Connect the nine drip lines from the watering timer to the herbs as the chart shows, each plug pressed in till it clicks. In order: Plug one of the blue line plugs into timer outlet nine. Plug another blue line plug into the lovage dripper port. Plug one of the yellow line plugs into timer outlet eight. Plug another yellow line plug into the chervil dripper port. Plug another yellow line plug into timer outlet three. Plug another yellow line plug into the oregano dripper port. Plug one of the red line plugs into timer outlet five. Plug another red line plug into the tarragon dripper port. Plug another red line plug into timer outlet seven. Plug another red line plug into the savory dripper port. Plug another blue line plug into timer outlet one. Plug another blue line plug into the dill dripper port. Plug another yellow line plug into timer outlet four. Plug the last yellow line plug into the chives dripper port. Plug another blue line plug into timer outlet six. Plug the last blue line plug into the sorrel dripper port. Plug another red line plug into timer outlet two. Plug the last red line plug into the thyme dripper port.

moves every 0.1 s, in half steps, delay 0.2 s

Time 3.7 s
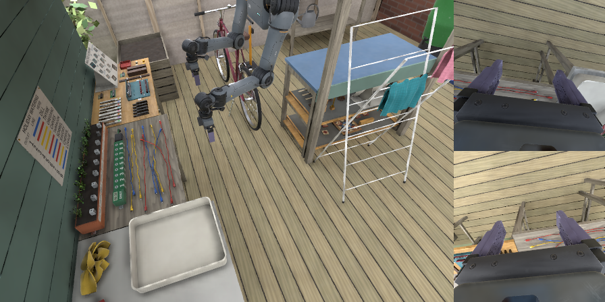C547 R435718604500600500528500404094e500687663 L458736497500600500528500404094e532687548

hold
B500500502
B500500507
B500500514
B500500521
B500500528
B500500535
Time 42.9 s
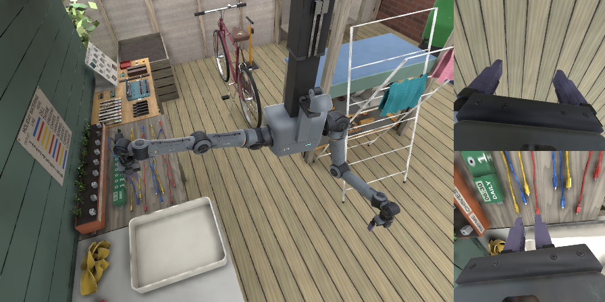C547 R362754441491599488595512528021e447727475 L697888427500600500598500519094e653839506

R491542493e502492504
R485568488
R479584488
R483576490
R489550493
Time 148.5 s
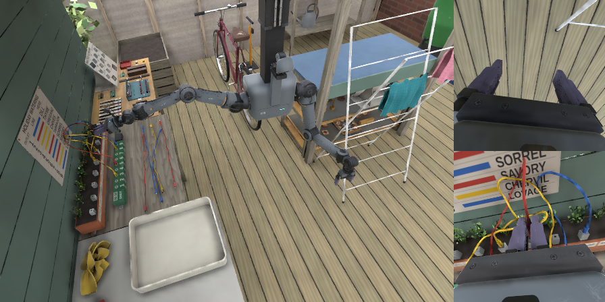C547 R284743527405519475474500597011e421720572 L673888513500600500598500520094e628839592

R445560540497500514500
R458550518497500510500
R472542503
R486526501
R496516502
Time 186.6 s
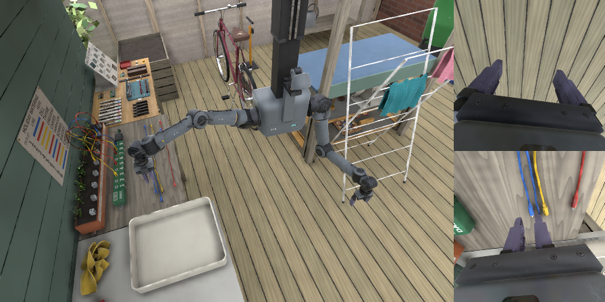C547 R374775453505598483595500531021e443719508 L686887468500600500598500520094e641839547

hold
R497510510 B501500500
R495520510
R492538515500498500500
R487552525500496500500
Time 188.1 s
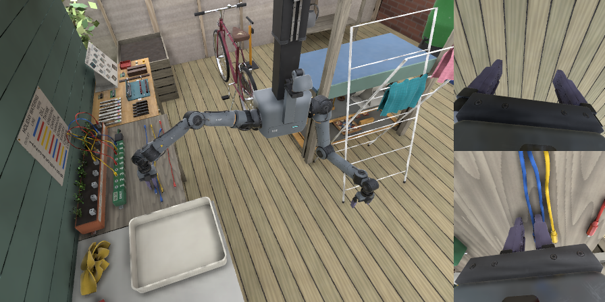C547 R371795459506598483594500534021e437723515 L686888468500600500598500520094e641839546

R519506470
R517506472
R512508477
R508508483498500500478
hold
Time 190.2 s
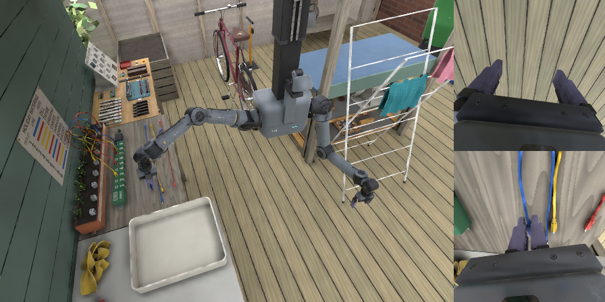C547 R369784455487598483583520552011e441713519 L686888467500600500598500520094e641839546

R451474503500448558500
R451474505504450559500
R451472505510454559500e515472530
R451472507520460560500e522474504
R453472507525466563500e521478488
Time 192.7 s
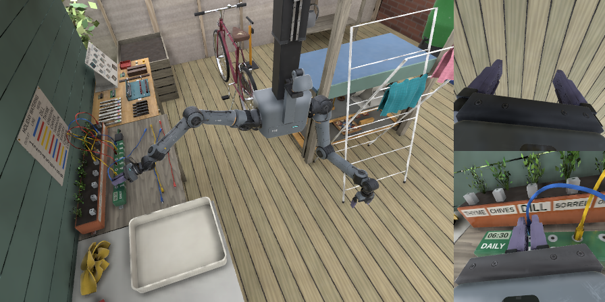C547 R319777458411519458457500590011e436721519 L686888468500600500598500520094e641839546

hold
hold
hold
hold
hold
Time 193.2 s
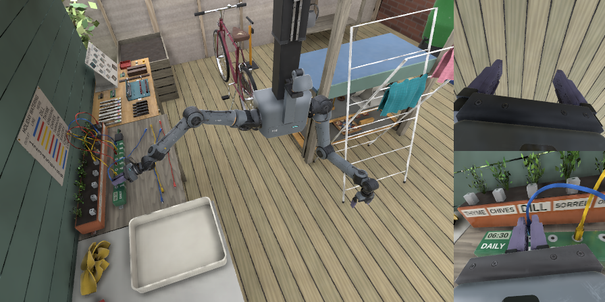C547 R319777458411519458457500590011e436721519 L686888468500600500598500520094e641839546

hold
hold
hold
hold
hold
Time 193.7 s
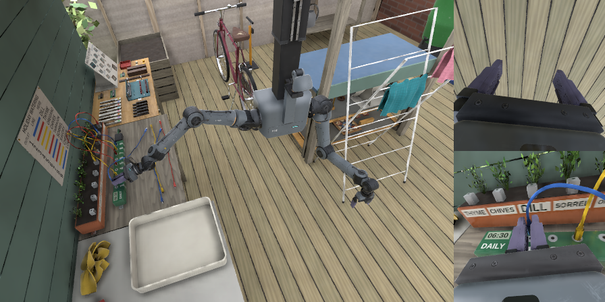C547 R319777458411519458457500590011e436721519 L686888468500600500598500520094e641839546

hold
R502504496
R503508494
R502510496
R502508498
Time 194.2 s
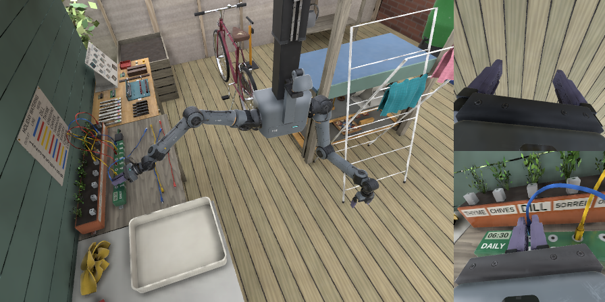C547 R319778457411519458457500590011e436722519 L686888468500600500598500520094e641839546

R502514500
R502522502
R504526502
R504532502500500498500
R504534502
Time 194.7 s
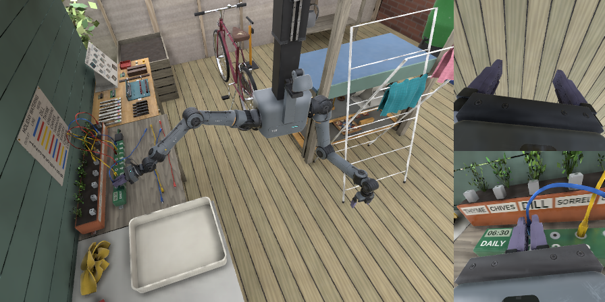C547 R319779457411517457457500590011e436723519 L686888468500600500598500520094e641839546

R506534505
hold
hold
hold
R502516504502500496500
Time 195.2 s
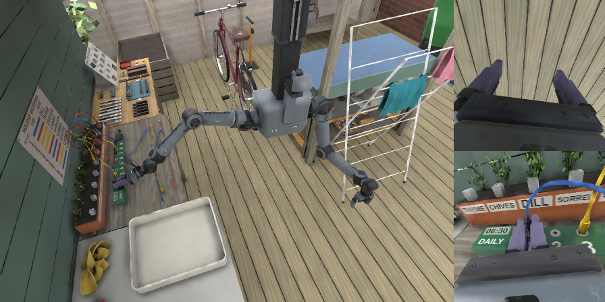C547 R319781457411515457457500590011e435724519 L685888467500600500598500520094e641839546

R500506504500500500510
R500504504
hold
hold
hold
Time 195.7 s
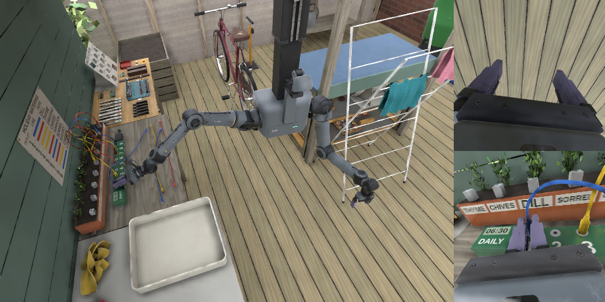C547 R319781457411515457457500590016e435725519 L686888468500600500598500520094e641839546

hold
R502498500
R508496503
R517490508
R531472515
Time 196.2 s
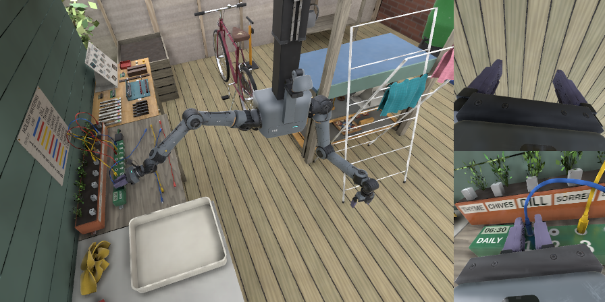C547 R320781457411515457457500590021e435724519 L686888468500600500598500520094e641839546

R544450521
R548424523e549418513
R543406527502500498500e558416518
R532410540509496491500e559422528
R518428558516492482500e553434536
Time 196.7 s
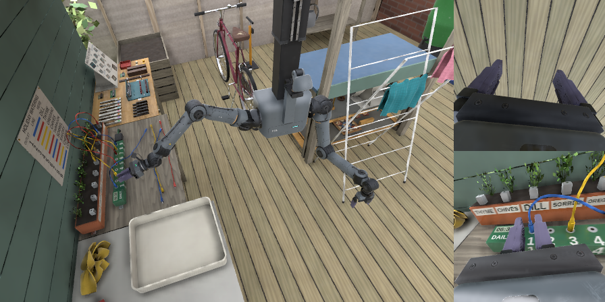C547 R331765463411516457457500590021e446705523 L686888468500600500598500520094e641839546

R511456586527486473500
R508486611536482464500
R507502625541478458500
R508508632543476456500
R508516632545474458500
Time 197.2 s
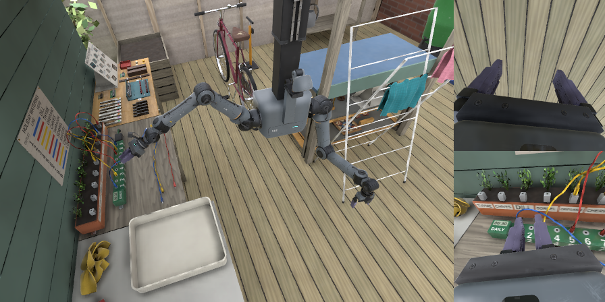C547 R334755485423546455446491583021e455693536 L686888468500600500598500520094e641839546

R508524630549468459500
R510538630551462459500
R510548630552456461500
R510554630554452464500
R510554630554452466500
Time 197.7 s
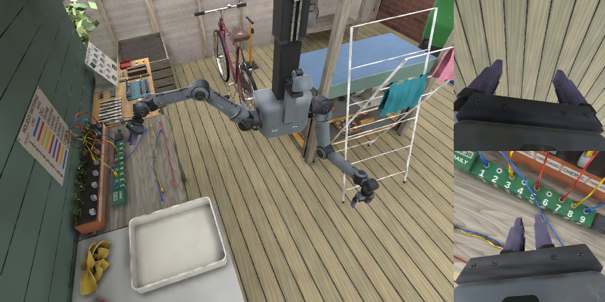C547 R337761521461587468419484556021e443703548 L686888468500600500598500520094e641839546

R509550620550456467500
R507544607546460469500
R506532577533470477500
R503520545520480486500
R500510522511490493500
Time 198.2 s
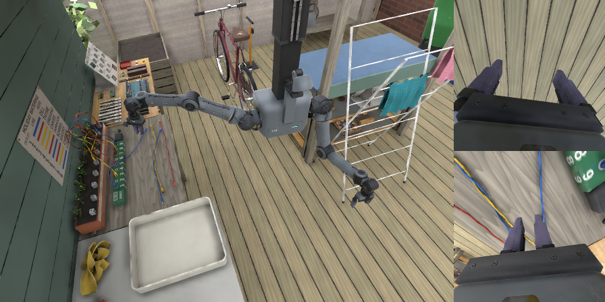C547 R339775555498600505401497511021e429726554 L686888468500600500598500520094e641839546

hold
R500500500502500500500
hold
hold
B498500500
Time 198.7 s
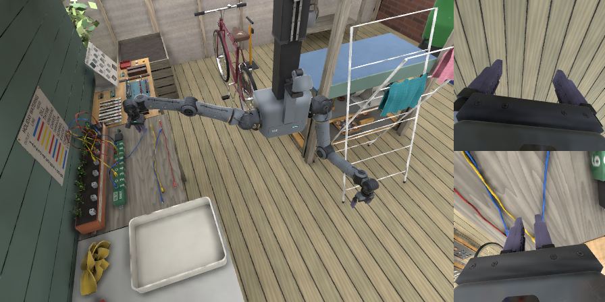C547 R340776558501599510400500507021e427729554 L686888468500600500598500520094e641839546

B490499500
B476498500
B462497500
B456496500
B459496499
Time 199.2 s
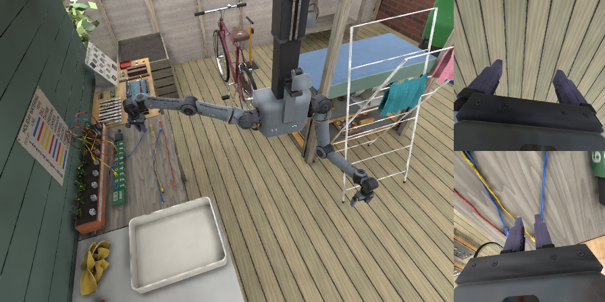C547 R337776566501600510400500507021e425729563 L684887475500600500598500520094e639839555

B470497499
B486499500
hold
hold
hold
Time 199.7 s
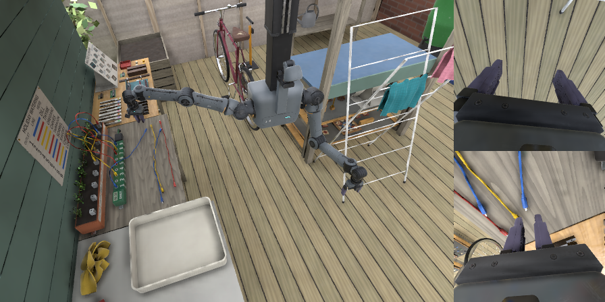C547 R332776582501599510400500507021e421730576 L679888491500600500598500520094e635839568

hold
hold
hold
R500500496
hold
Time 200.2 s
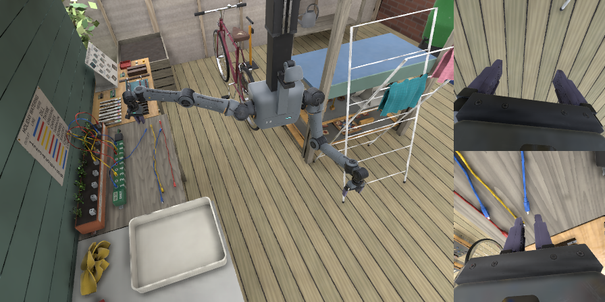C547 R333776581501599510400500507021e421729575 L679888490500600500598500520094e635839568

hold
R500512500500502500500
R500528496500504500500
R503546490500506500500
R503560488500508500500
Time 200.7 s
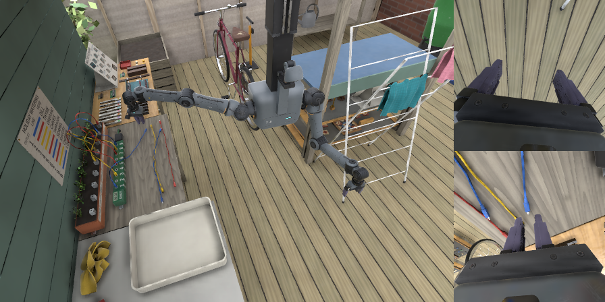C547 R333779580501599510400500508021e421729575 L679888490500600500598500520094e635839568

R503560490500506500500
R503552494500504500500
R500538500
R500526502
R500516500
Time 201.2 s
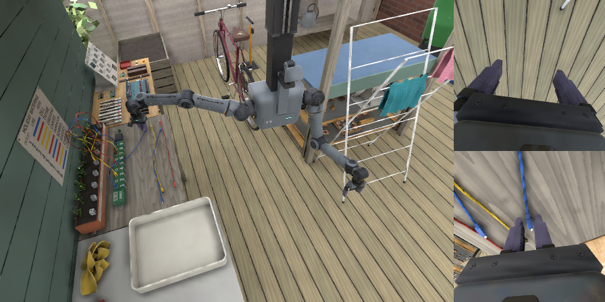C547 R334792578502599510401500513021e421730572 L679888489500600500598500520094e635839568

R500510500
hold
R500508500
R500508500500500500479
hold
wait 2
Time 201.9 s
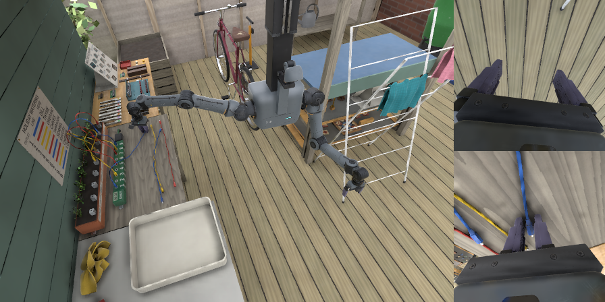C547 R334795578501600510401500513021e421730572 L679888489500600500598500520094e635839568

hold
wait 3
R500498500
R498484498500502502500
R491462493495506506500
R481442486491510513500
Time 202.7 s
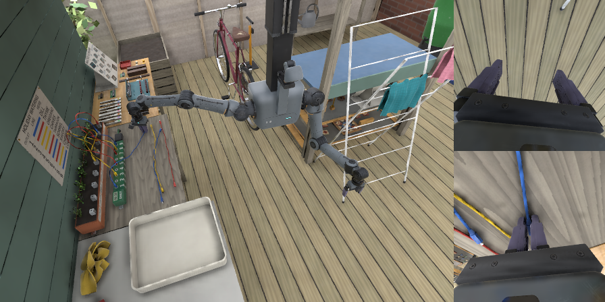C547 R334794578501600510401500513011e421730572 L679888489500600500598500520094e635839568

R465432472483522526500
R450428458474534539500
R439426449467540549500
R433422447464546553500
R429420444460546554500
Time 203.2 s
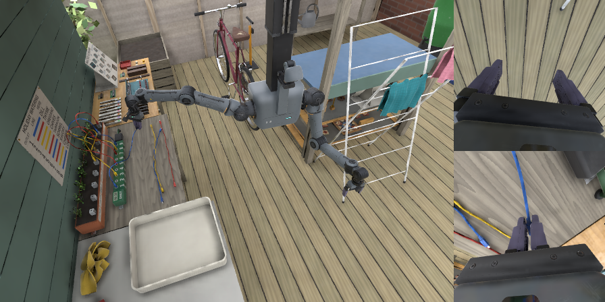C547 R325777570478597496408481535011e426718572 L679888489500600500598500520094e635839568

R429418444454542553500
R431418444446538551500
R433416447443534548500
R435414447439528546500
R437418445439526544500
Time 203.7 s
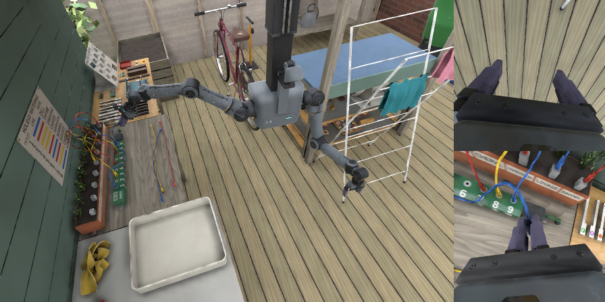C547 R306755555431569477445471578011e433707570 L679888489500600500598500520094e635839568

R447430434448522537500
R458448419459516530500
R472472404476510520500e485524450
R485492400489506509500e486526438
R492500421e491522453
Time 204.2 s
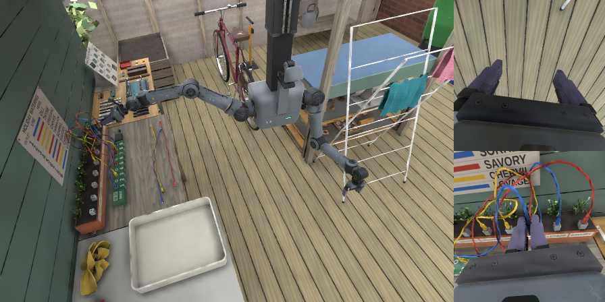C547 R291737533409527470468499595011e430712565 L679888489500600500598500520094e635839568

R495502451e493516471
R498502478
hold
hold
R500500500
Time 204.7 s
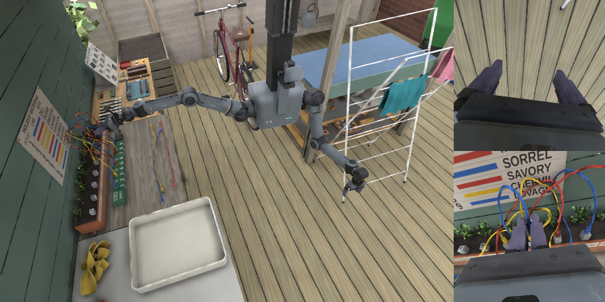C547 R290737521408526471470500595011e429715558 L679888489500600500598500520094e635839568

B501500500
B508501500
B520502500
B534503500
B547504500
